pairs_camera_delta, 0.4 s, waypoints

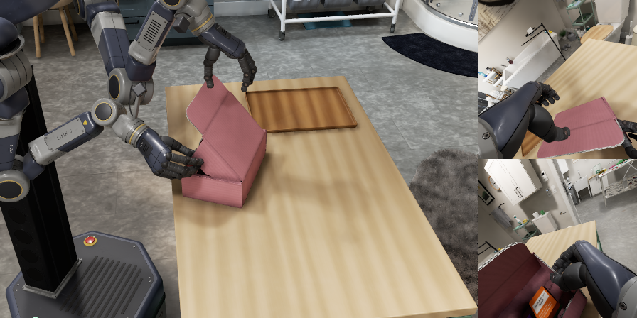R -96 4 1319, 89 26 37, 15 60 -78, 0, tips 15 37 124, 19 52 125, 4 51 125, -12 49 121, -28 48 109. L -26 -172 1302, -2 82 57, -99 -8 7, 62, tips 15 -8 124, 21 -86 126, 4 -86 125, -13 -86 121, -28 -88 110. Base. Camera 1783, 1 -79 -61

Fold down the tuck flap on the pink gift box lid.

R: position x=+0 y=+1 z=+0 rotation rx=+0.0 ry=-0.2 rz=+0.0 thumb thumb_x=-2 thumb_y=+15 thumb_z=-6 index index_x=+0 index_y=-13 index_z=-6 middle middle_x=+1 middle_y=-2 middle_z=-1 ring ring_x=-1 ring_y=+0 ring_z=-1 little little_x=+0 little_y=+0 little_z=+0 | L: position x=-19 y=+49 z=-14 rotation rx=+3.2 ry=+1.7 rz=+2.5 thumb thumb_x=+0 thumb_y=+0 thumb_z=+0 middle middle_x=+0 middle_y=+0 middle_z=+0 ring ring_x=+0 ring_y=-1 ring_z=+0 little little_x=+0 little_y=+0 little_z=+0 | base forward=+0 left=+0 turn_left=+0.0
